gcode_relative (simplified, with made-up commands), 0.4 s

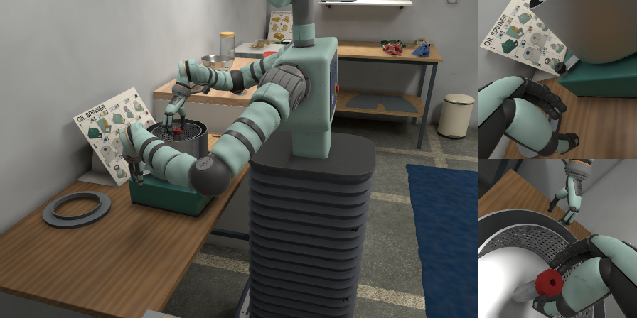R 431 66 993, -2 -4 -100, 35 94 -4, 39, tips 13 13 105, 20 65 105, 5 65 105. L 460 292 912, 0 -1 -100, -71 71 -1, 29, tips 13 -18 104, 20 -60 105, 5 -60 105. Base. Camera -149 1238 1501, 26 -86 -43, -96 -29 -1

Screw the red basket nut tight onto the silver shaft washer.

T1 G91 G1 X0.0 Y-0.3 Z0.2 A-0.1 B0.0 C9.9 S39.0
T2 G91 G1 X0.0 Y0.0 Z0.0 A0.0 B0.0 C0.0 S29.1
